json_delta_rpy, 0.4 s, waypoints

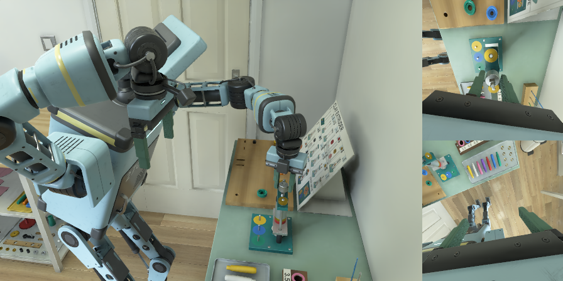R 328 -281 509, 0 0 -100, 0 -100 0, 110. L 574 38 214, 0 0 -100, 99 -16 0, 33. Base. Camera 633 -846 904, -27 81 -52, 95 30 -2

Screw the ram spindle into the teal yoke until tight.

{"right": {"position": {"x": -0.2, "y": -0.2, "z": -0.1}}, "left": {"position": {"x": -0.1, "y": -0.2, "z": 0.3}, "rotation": {"roll": 0.0, "pitch": 0.0, "yaw": 22.4}}, "base": {"forward": 0.0, "left": 0.1, "turn_left": 0.0}}
